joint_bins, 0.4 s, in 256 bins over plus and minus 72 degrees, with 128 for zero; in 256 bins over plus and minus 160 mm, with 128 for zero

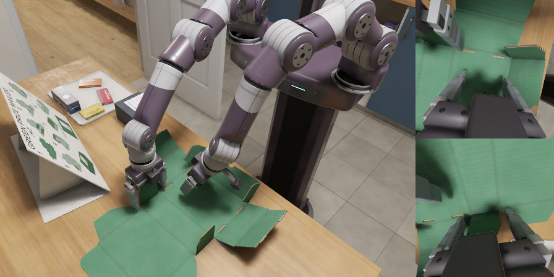R joints -8 72 22 38 0 48 -82, 586 -114 854, -1 0 -100, 100 0 -1, 94. L joints -18 53 36 67 59 28 -126, 465 -40 859, -1 -43 -90, -100 1 1, 84. Torso joints 811. Base. Camera 930 385 1617, -56 -47 -68, -66 75 3

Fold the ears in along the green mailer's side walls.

128 129 128 128 128 128 127 255 128 129 128 127 128 128 128 227 129 128 128 128
